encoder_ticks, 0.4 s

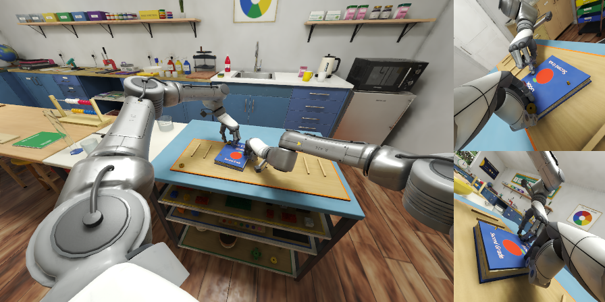R joints 96 8 -92 63 -140 6 -116, 632 348 41, 23 50 -83, 35 76 55, 0, tips 22 48 87, 18 54 135, 6 47 81, -11 36 72. L joints 84 75 -92 68 143 -71 -81, 657 469 50, -1 2 -100, -20 98 2, 28, tips 15 -28 134, 26 -72 135, 7 -73 135, -11 -44 68. Torso joints 575. Base. Camera 122 57 489, 63 50 -59, 62 -78 0
3139,2137,1002,2763,454,2121,726,0,22,48,87,18,54,135,6,47,81,-11,36,72,3003,2896,1001,2817,3675,1244,1130,28,15,-28,134,26,-72,135,7,-73,135,-11,-44,68,575,0,0,2048

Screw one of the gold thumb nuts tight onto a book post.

3138,2127,989,2749,457,2114,730,0,23,48,86,19,51,134,6,47,81,-11,36,72,3128,3019,795,3118,3469,1670,1729,29,15,-28,134,26,-73,135,7,-74,135,-11,-44,70,574,0,0,2048
